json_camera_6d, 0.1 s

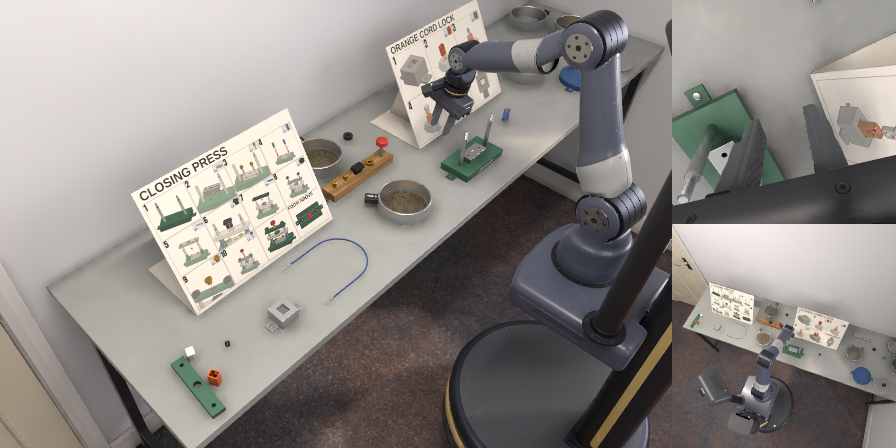R 281 -264 1604, -14 61 78, -62 -67 41, 34. Base. Camera 1060, 0 -71 -71
{"arm": {"position": [0.281, -0.264, 1.604], "rotation": [-0.770, 0.426, -0.474, -0.621, -0.670, 0.407], "gripper": 0.034}, "base": [0.000, 0.000, 0.000]}

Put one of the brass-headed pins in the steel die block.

{"arm": {"position": [0.242, -0.255, 1.590], "rotation": [-0.815, 0.333, -0.475, -0.521, -0.781, 0.346], "gripper": 0.034}, "base": [0.000, 0.000, 0.000]}
